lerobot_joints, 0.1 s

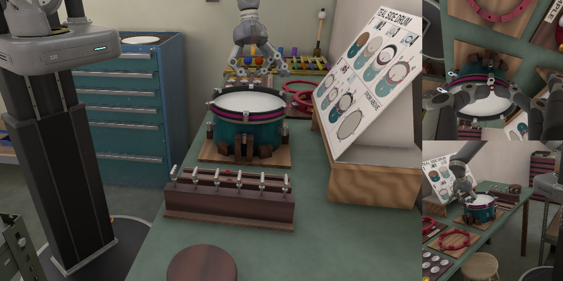R joints -76 47 -16 90 -24 57 11, 382 500 172, 25 -19 -95, 70 71 4, 6, tips 0 -17 158, 30 109 169, 0 13 161, -30 110 168. Torso joints 890. Base. Camera 954 -342 468, -59 65 -47, 75 66 -2
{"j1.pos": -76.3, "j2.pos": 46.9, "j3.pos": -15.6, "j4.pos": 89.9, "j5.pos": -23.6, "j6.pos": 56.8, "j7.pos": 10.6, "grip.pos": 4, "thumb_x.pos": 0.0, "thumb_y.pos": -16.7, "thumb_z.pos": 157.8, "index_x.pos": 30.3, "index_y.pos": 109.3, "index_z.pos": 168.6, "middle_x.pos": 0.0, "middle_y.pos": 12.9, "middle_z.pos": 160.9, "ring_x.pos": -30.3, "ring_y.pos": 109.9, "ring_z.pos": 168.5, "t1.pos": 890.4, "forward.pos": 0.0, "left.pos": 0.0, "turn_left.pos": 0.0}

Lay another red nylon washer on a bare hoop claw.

{"j1.pos": -76.1, "j2.pos": 47.9, "j3.pos": -15.4, "j4.pos": 90.1, "j5.pos": -23.2, "j6.pos": 55.4, "j7.pos": 11.3, "grip.pos": 0, "thumb_x.pos": 0.0, "thumb_y.pos": -14.2, "thumb_z.pos": 156.2, "index_x.pos": 30.3, "index_y.pos": 108.6, "index_z.pos": 168.9, "middle_x.pos": 0.0, "middle_y.pos": 9.0, "middle_z.pos": 158.8, "ring_x.pos": -30.3, "ring_y.pos": 109.8, "ring_z.pos": 168.6, "t1.pos": 890.5, "forward.pos": -0.1, "left.pos": 0.0, "turn_left.pos": 0.0}
